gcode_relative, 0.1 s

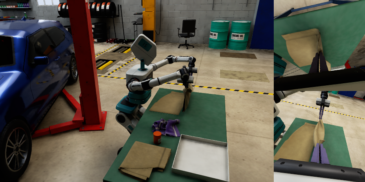R 540 -168 269, 2 69 -73, 100 3 6, 4. L 519 192 154, 4 -60 -80, 100 -1 5, 5. Base. Camera 763 -1888 1022, -34 84 -42, 93 36 -3

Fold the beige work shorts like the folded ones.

T1 G91 G1 X-12.6 Y0.7 Z-3.4 A-0.3 B-0.9 C1.2 S0.7
T2 G91 G1 X-5.0 Y-0.6 Z-0.9 A0.2 B-0.6 C-1.4 S3.1
